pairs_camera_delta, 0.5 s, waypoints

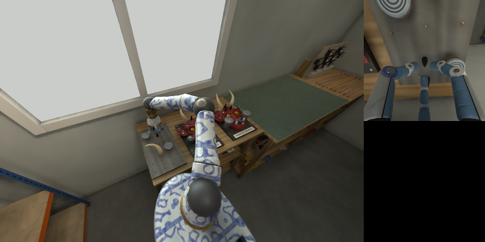R -185 71 878, 0 69 73, -99 -12 11, 28, tips 0 -22 146, 19 11 147, -19 11 147. Base. Camera 1612, 0 -69 -72

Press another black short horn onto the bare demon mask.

position x=+0 y=+28 z=+29 rotation rx=+0.1 ry=+0.1 rz=-0.2 grip=-7 thumb thumb_x=+0 thumb_y=+4 thumb_z=+0 index index_x=-4 index_y=-1 index_z=+0 middle middle_x=+4 middle_y=-2 middle_z=+0 | base forward=+0 left=+0 turn_left=+0.0
